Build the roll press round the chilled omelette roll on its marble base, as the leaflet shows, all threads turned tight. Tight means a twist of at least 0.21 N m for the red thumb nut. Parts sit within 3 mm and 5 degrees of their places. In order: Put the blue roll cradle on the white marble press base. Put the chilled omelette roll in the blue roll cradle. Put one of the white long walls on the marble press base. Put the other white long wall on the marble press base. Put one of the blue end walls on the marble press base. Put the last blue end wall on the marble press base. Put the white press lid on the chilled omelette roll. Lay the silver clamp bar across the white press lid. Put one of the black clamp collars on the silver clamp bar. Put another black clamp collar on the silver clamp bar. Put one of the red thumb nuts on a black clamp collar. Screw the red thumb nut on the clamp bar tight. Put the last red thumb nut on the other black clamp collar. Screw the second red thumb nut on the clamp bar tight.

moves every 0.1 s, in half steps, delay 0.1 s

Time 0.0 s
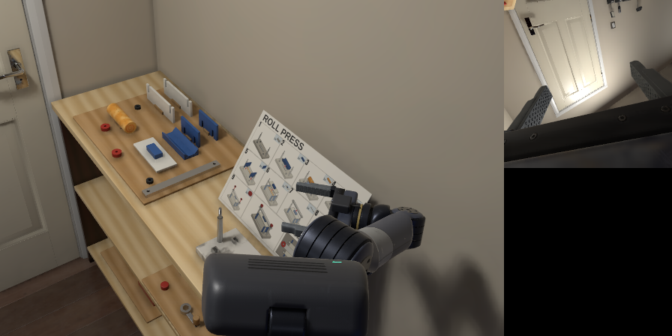C539 R528695463405507531469507405110e535651389

hold
R500496500
R500484500e500484500
R500468500e500466500
R500456500e500456500
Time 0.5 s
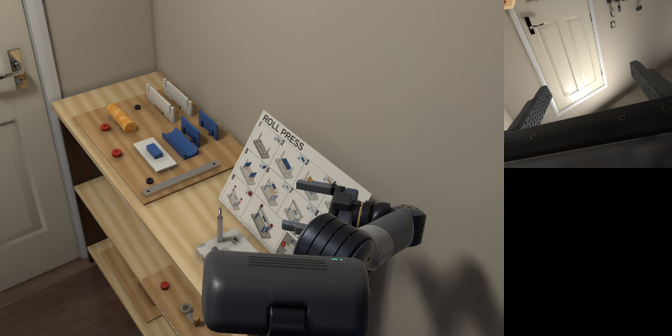C539 R528693463405507531469507405110e535650389

R500448500e497456496
R498448500e497456496
R498454500e498458498
R500460500e500460500
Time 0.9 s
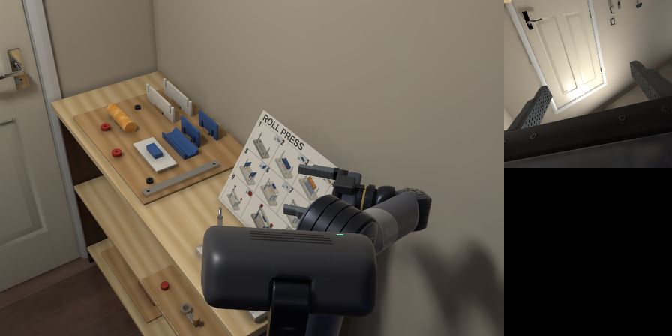C539 R528682463405507531469507405110e535640388

R500464500e500462502
R500462500e500462500
R500460500e500460500
R500462498e502458502
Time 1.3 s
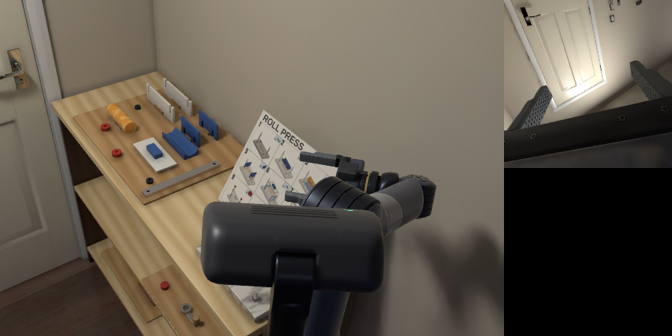C539 R528673463405507531469507405110e535631388

R500474500e505460505
R500488500e505478505
hold
hold
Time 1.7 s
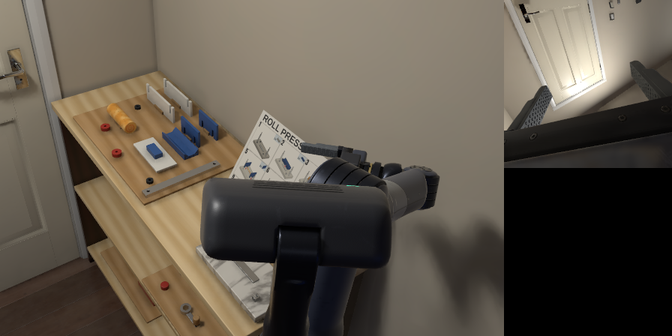C539 R528669463405506531469507405110e535624389

hold
hold
hold
B500502497
B501505491
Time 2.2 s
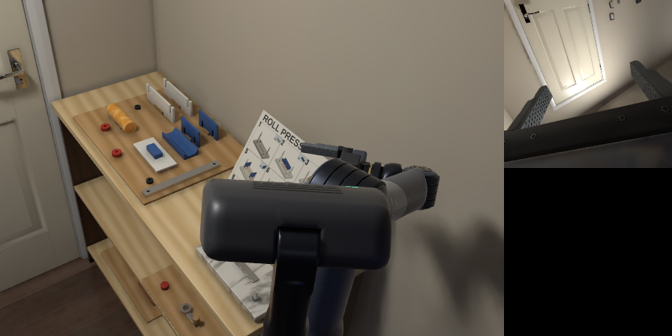C539 R528669463405507531469507405110e535624389

B502510484
B502514477
B502518470
B503522463
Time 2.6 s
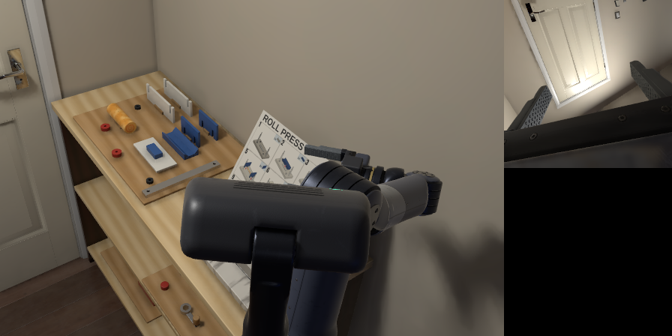C539 R529669461407507536464507407110e533624387

B505526457
B506529452
B506532446
B506535440
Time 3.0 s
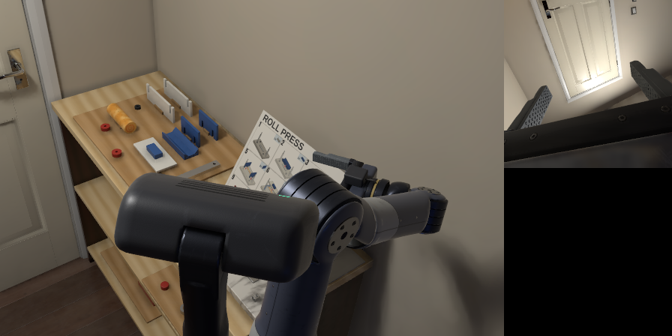C539 R531669456413506549452507413110e525624383

B507537436
B508541431
B509543427
B509544425
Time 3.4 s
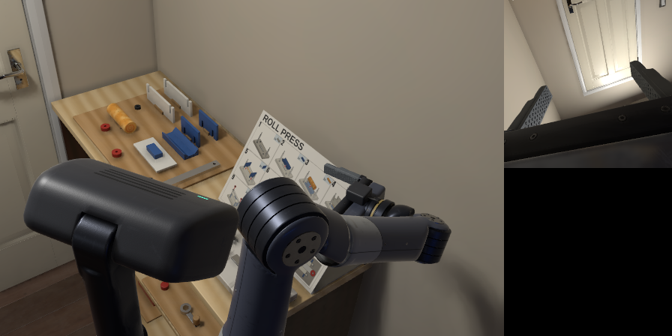C539 R533669448424506565435507424110e513624378

B510547420
B510549417
B510549417
B510550416
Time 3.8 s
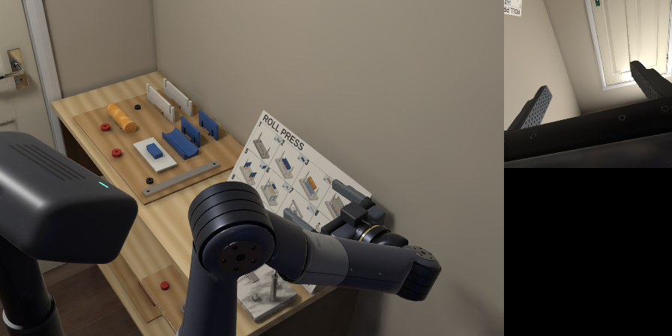C539 R534669439442506581419507442110e498624375

B510549416
B510549416
B510548418
B511549416
